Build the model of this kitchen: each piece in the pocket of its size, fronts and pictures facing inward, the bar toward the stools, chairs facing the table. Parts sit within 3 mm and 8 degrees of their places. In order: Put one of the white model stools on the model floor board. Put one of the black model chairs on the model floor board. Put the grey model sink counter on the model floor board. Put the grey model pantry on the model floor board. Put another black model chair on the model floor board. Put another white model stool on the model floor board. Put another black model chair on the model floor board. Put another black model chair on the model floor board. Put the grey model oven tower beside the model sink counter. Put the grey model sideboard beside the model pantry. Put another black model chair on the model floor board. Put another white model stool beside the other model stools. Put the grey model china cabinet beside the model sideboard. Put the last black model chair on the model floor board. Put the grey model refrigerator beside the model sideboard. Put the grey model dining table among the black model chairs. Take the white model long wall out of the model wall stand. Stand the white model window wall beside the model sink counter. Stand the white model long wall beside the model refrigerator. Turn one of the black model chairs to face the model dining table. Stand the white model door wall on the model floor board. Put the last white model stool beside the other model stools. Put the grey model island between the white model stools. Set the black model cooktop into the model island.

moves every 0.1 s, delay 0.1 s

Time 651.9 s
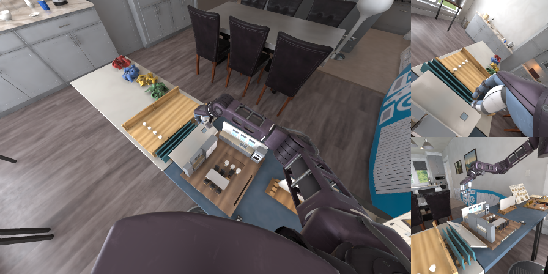C558 R494631351499600506421495561003t513532605i519547605m505547606r492534556l482532551e563589290 E510558

R527497499498505496500t500486500i500513501m500514500
R542495499496507495500t500488500i500511500e526489495
R552495499495508494500
R557495499495508494500
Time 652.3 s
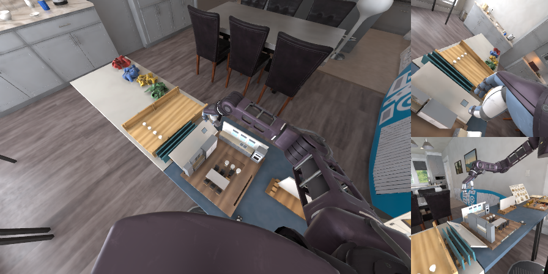C558 R507630351505600502426502567028t512519605i519559606m505560606r492534556l482532551e569587289 E510558

R557495499495508493500
R556495499494509493500
R556494500494509494500
R557494500494509494500
